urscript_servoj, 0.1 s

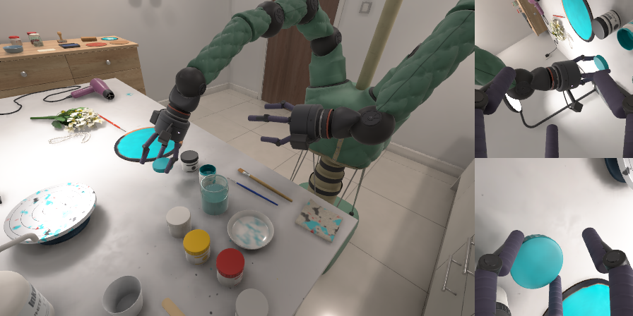R joints 4 49 39 30 -39 35 120, 806 -236 91, 49 -11 -86, 85 -18 50, 66. L joints 3 24 48 66 72 58 -45, 607 -33 234, 20 -94 -26, -6 26 -97, 84. Torso joints 199. Camera 1029 281 497, -60 -55 -59, -70 71 5
servoj([0.0642, 0.8508, 0.6722, 0.5285, -0.6838, 0.6132, 2.0936]) # right
rq_move(89) # right
servoj([0.0592, 0.4149, 0.8464, 1.1499, 1.2560, 1.0148, -0.7802]) # left
rq_move(44) # left
set_torso([0.199])

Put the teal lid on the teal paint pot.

servoj([0.0538, 0.6274, 0.7989, 0.7282, -0.6337, 0.5078, 1.9404]) # right
rq_move(165) # right
servoj([0.0589, 0.4149, 0.8465, 1.1497, 1.2568, 1.0128, -0.7801]) # left
